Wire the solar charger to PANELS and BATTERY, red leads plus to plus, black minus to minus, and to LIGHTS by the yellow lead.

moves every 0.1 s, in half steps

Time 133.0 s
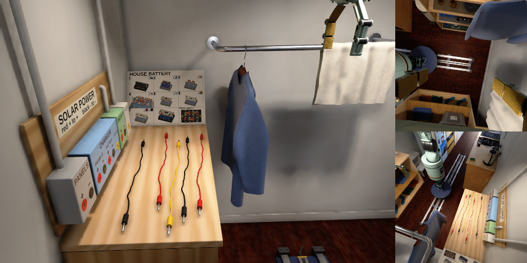C525 R623533485500600500498500600176e643391383

hold
hold
R500498500e501508494
Re502518490
Re503526486
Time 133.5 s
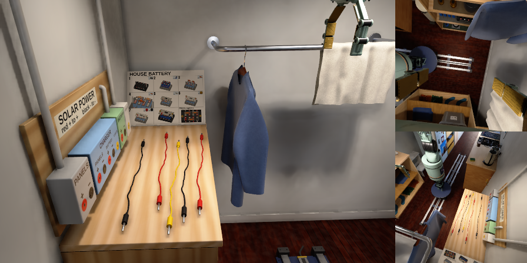C525 R623533485500600500498500600176e643393382

Re503528486
Re503532486
Re503532486
Re502528490
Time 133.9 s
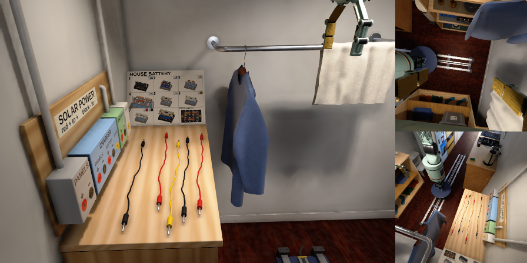C525 R623533485500600500498500600176e644399379

R500500500e502520492
R500502500e500512498
hold
hold
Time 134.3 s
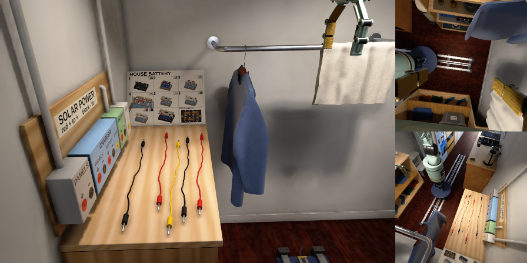C525 R623533485500600500498500600176e644402378

hold
B500499502
B500496507
B500491515
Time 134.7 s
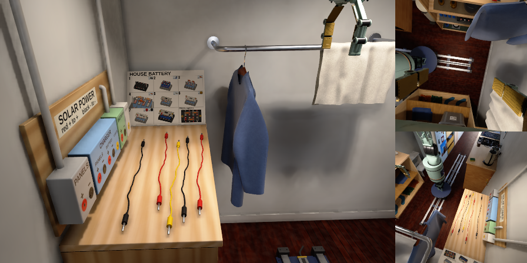C525 R621533485500600500497500600176e644402378

B500485524
B500480533
B499475541
B498470549
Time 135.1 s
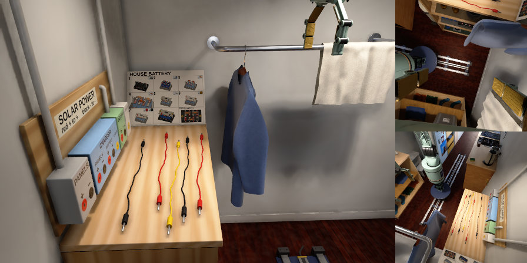C525 R605533489500600500487500599176e639402384

B496465556
B495460562
B493456568
B489452573
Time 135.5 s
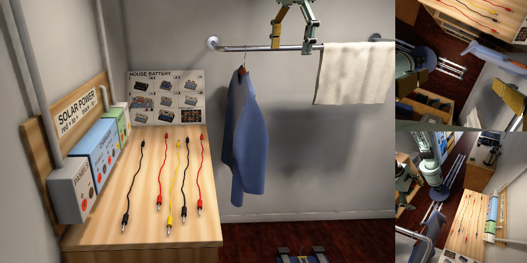C525 R577533493501600500469500595176e630402395

B485449578
B482446581
B479445584
B474445586
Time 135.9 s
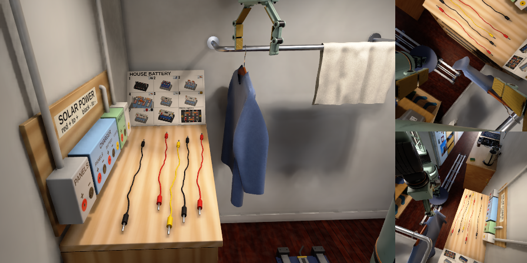C525 R546533493501600501448500585176e619402410

B470446587
B467448587
B464451586
B462454585
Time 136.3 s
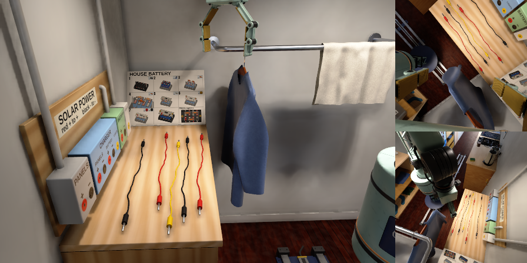C525 R520533486501600501428500570176e611402424

B461458583
B461463580
B461467576
B462472571
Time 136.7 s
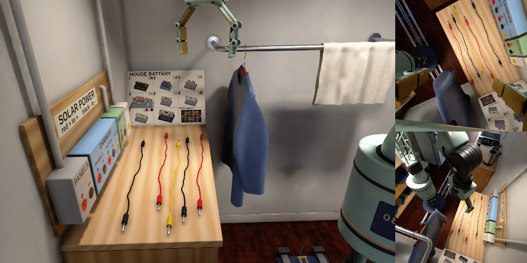C525 R504533474501600501414500552176e606402434

B465477565
B468481559
B471484553
B475488546
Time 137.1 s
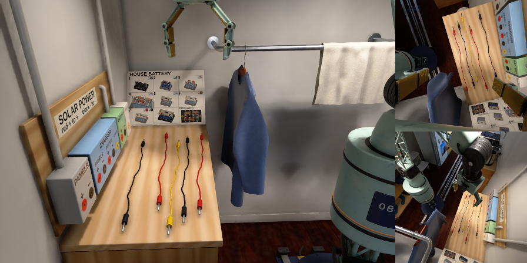C525 R497533463500600501407500537176e604402441

B479491538
B484494529
B489496521
B494498513
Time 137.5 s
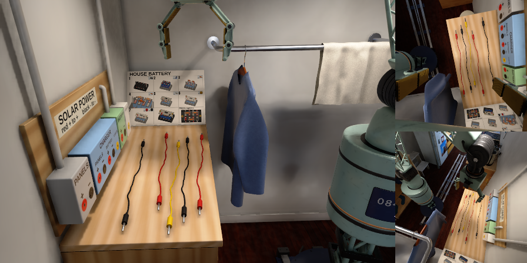C525 R496533456500600501404500529176e604402443

hold
hold
hold
hold
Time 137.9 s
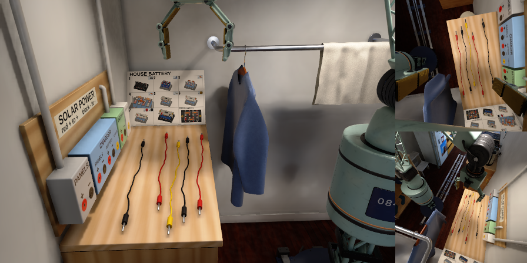C525 R496533456500600500404500529176e604402443

R501520484496504501460
R501542466491510504460
R499566447485516505460
R498576434480520508460
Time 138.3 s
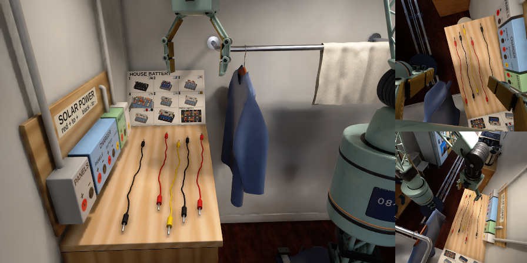C525 R496542448498600493407500537147e602403443

R493582431477526509460
R490582432477530509460
R482578441479534512460
R477576448481538514460
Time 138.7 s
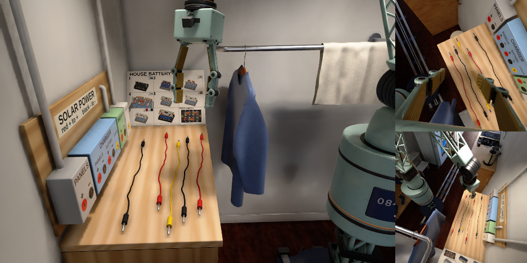C525 R493560434488598481417501556089e597405442

R470568461482542515460
R465564474485544513460
R456558488487546513463
R453552500491546514500
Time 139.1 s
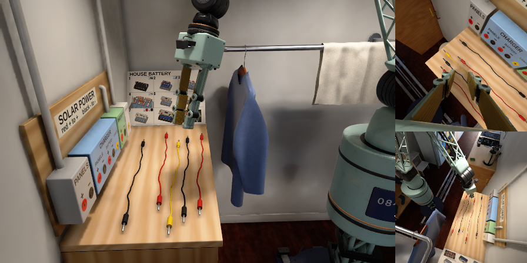C525 R485573429474594478439502579032e590408442

R449548515493548515500
R445544527497548516500
R444540539499548514500
R443536547501548515500
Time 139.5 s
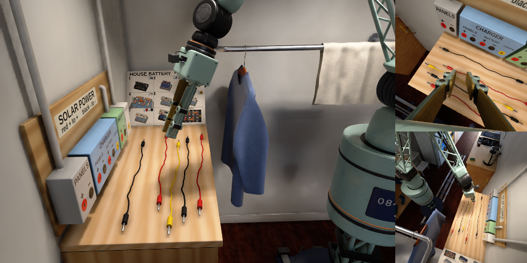C525 R474582435460591487469500595031e582412442

R444532557503550515500
R447526564505550513500
R448522570507548514500
R447520574509548514500
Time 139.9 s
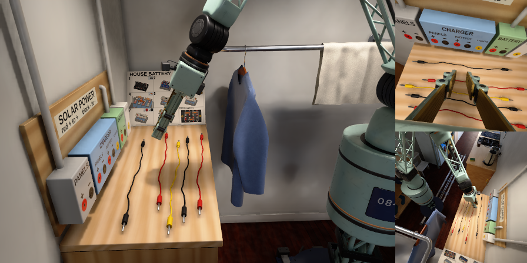C525 R463588448451587504502497600031e573417442

R450516577511548515500
R452512579512550513500
R455510582512550513500
R459510583513550513500
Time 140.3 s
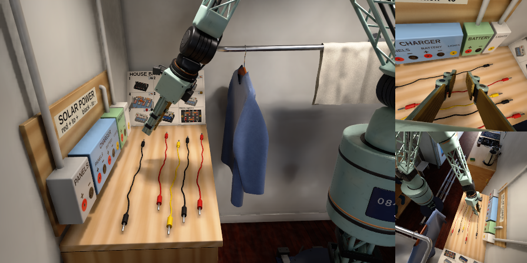C525 R454591465449582526536493593031e564423441

R462506582513550513500
R464502580513550513500
R470502579515550514500
R473500576515550514500
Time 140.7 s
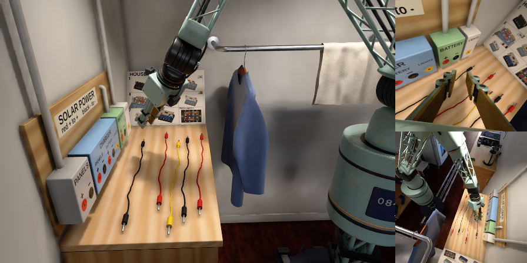C525 R448592481456575548566491575031e554430439

R476500571515552514500
R480500563513552513500
R480500553513552513500
R479502547513552513500
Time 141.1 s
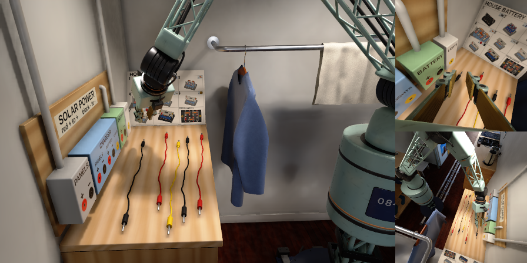C525 R443592494471569567589493545031e543441437

R479510538513552513500
R481524531512550513500
R477556522510544510500
R476584515508534508500
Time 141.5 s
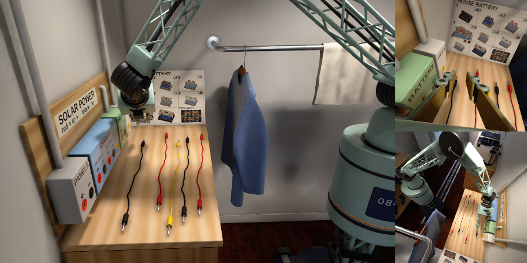C525 R439600499491564577599498513031e529457435

R475596511505518505500
R480586508
R484566507
R487550503502498502500
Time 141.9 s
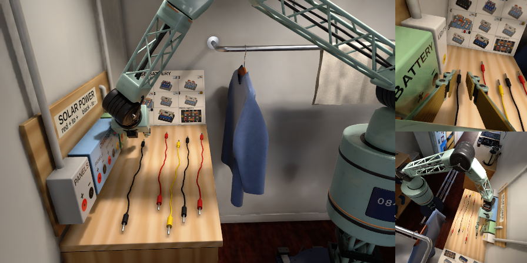C525 R435616501495562578600499507031e518474435

R493526503
hold
hold
hold
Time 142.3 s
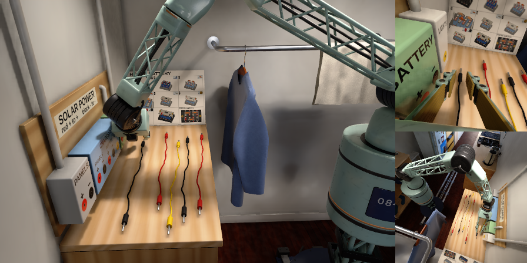C525 R435618501494562579600500507031e516476435

R499512506
R499526516500498500500
R498544526
R497550530
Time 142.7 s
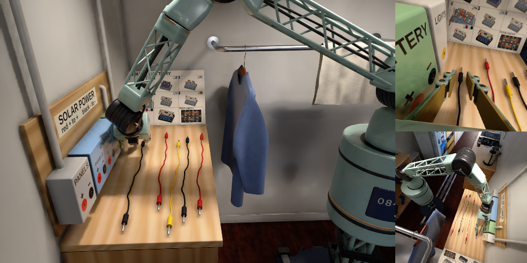C525 R434624505494562579600500508031e514480437

R497542524
R499528514498498502469
R499510504
R500504502
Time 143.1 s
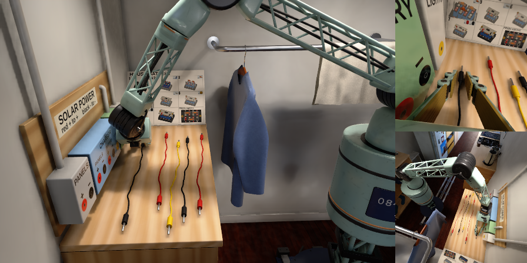C525 R434629507493562578600500509019e512484440

R498504502500500500500
hold
hold
R500500500
R502484500
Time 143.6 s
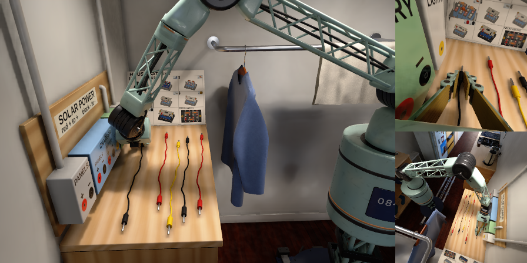C525 R434629507493562578600500509014e512484440

R504462501500498500500
R511432498500492500500
R515414495500484500500
R518424492500468500500
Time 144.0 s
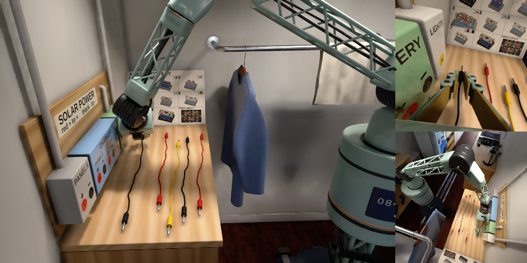C525 R436618507488562578599501515014e519472440

R519448490498454498500
R517474489500448498500
R517486487498452500500
R515490487498456500500
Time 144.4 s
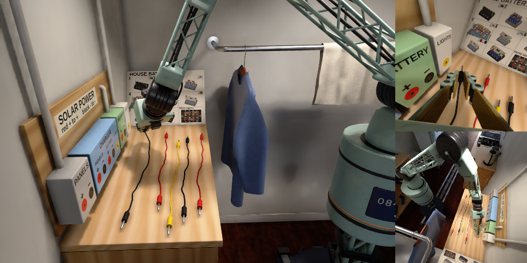C525 R439610505462561569588500548014e530456443

R513492488498458498500
R510492490498458498500
R510494492498458500500
R510492490498458502500
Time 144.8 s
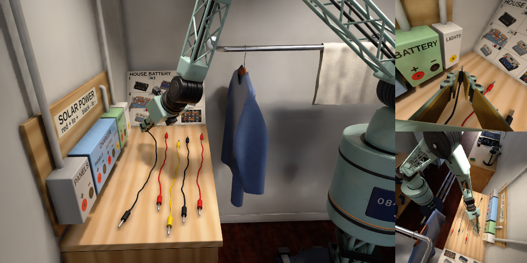C525 R442608502444562555570499571014e537448450

R510490490498460502500
R510492490498460500500
R510492490498458500500
R508492492498456502500
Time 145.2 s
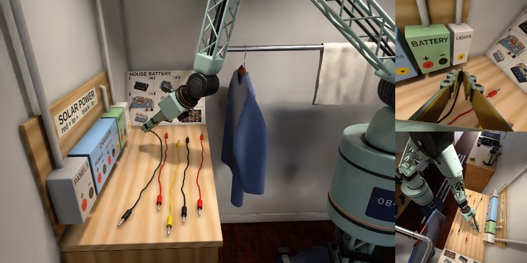C525 R445607499431562538547499588014e542443460

R508490492498454502500
R508492492498454502500
R506492491498454502500
R500494490498454502500
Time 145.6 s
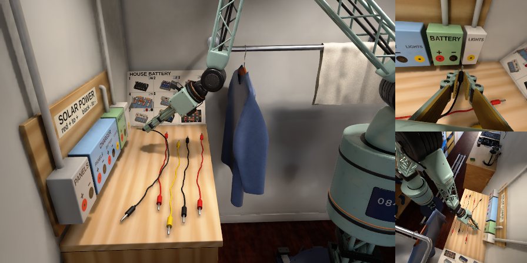C525 R447605497423562515519500598014e548441473

R494498490498456502500
R480506496498470502500
R469510501498486502500
R473510502
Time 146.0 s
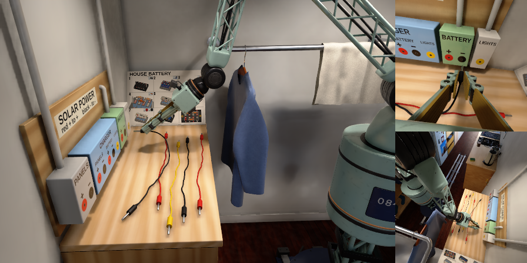C525 R444606495421562497497501600014e549443482

hold
hold
R498498500
hold
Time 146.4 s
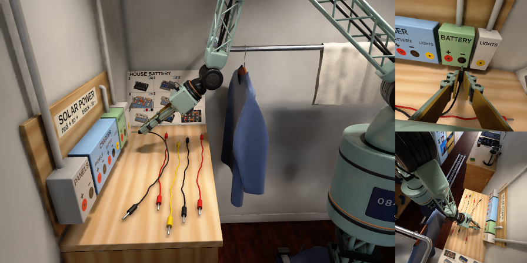C525 R443607495421561498497501600014e548444482

R498498500500498500500
R494498499
R485496495502496498500
R479496493
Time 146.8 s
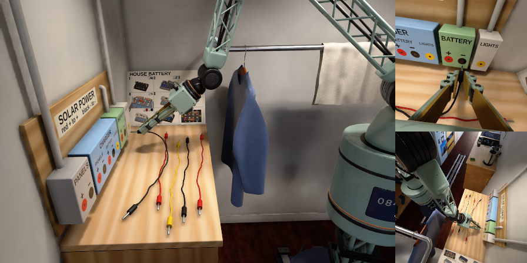C525 R442606495421561497496500600014e548444482

R479498495
R480500500
R479500502
R477500501
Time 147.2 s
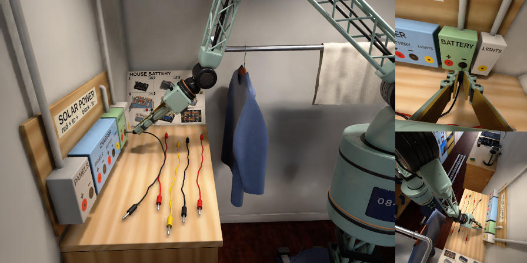C525 R437606494422562496495500600014e547445480

R480500500
R478500499500500502500
R478500499
R478500499499500504500
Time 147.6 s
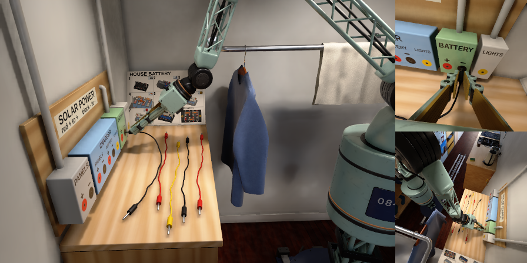C525 R433606494422562496495500600014e545447480

R478500499
R476498499501500504500
R471498500
R471498500
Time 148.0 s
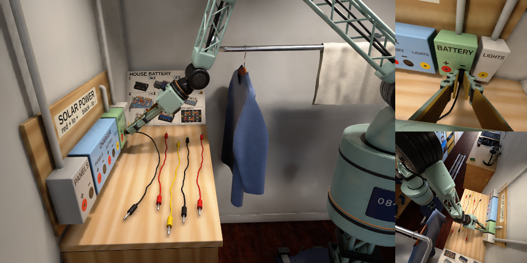C525 R430606494421562497496500600014e544448479

R475498501
R478498499
hold
hold
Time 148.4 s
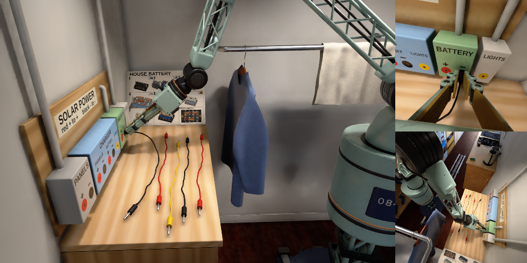C525 R429606494422562497496500600014e544448479

hold
R489498502499498504500
R496498501500498502516
R498498500
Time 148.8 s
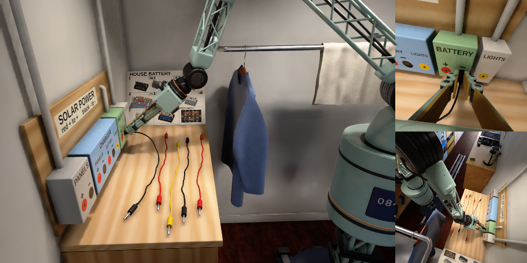C525 R429606494422563496495500600015e544448479

R498500500502500502500
R502502500
R504498501
R514486501
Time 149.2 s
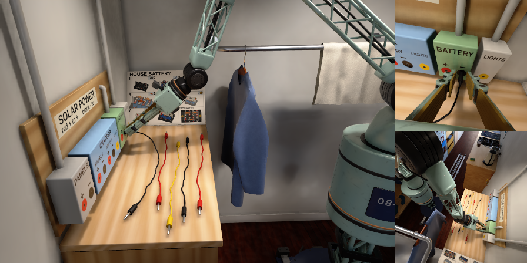C525 R429606494422562496495500600030e544448479

R530476494500498500500
R544468469500486500500
R548468441500474500500
R540478413498462498500
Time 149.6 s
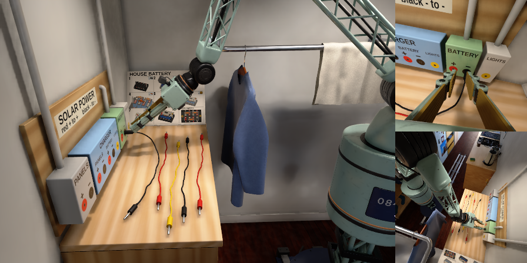C525 R437600489422562490487499599030e550441479

R530490394498452498500
R521502386498448498500
R519506385498446498500
R519504385497446497500
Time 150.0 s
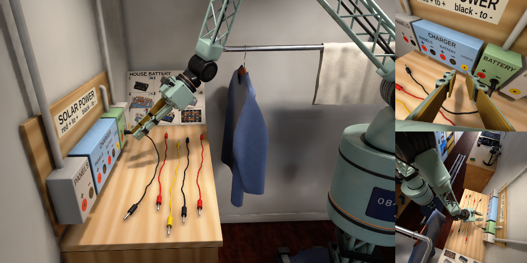C525 R442599466430563466456498590030e550440477

R519504385496446499500
R519504385496446499500
R517504385498446500500
R517506385498446498500
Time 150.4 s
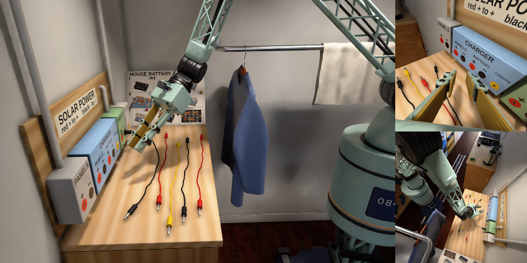C525 R446600443447563444427499568030e546443473

R519508387498448498500
R516524389498450498500
R515542397498454500500
R508562426496468499500
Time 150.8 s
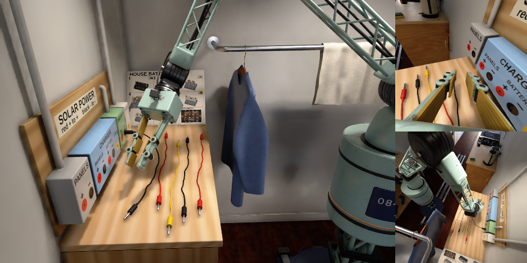C525 R449604420469565430408499540030e537450465

R503572458496484499500
R500564484
R498550491
R498526498500500502500
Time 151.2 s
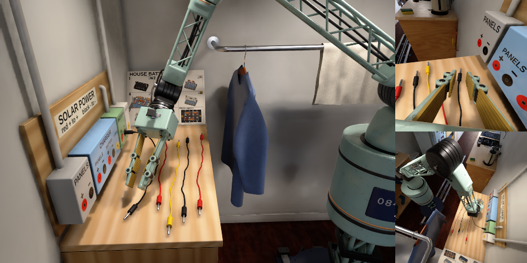C525 R450617414475563427406501533030e529461464

hold
R500500500
hold
hold
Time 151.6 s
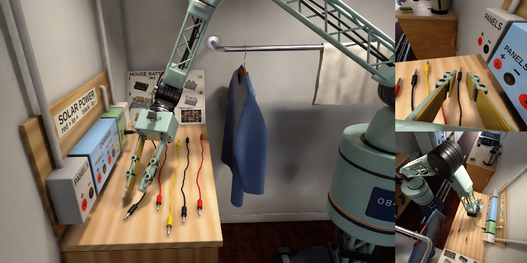C525 R449618414474563427406500533030e528462464

hold
R500512492
R498526483
R496542472500502500500
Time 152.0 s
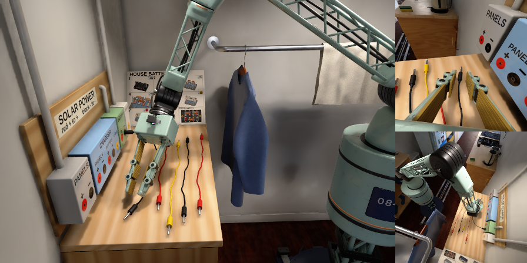C525 R449622412475563427406500533030e527463463

R494550470
R493542476
R495530487500502500469
hold
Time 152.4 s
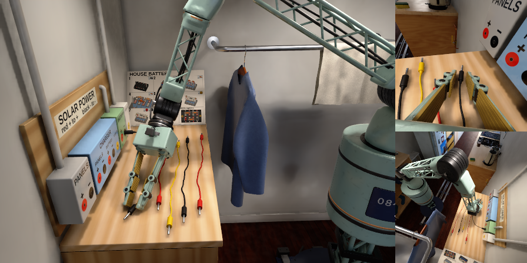C525 R448629408474563427406500534030e522470461

R500502498
hold
hold
hold
R500498500
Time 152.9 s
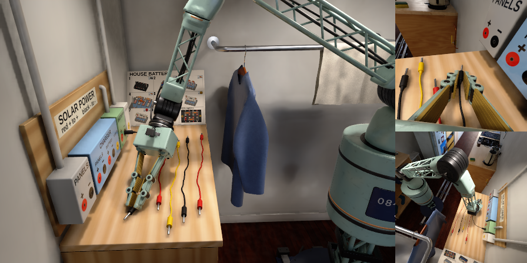C525 R448629408474563427406500534014e522470460

R500484500
R500462502
R500432508500504500500
R500416516500512500500
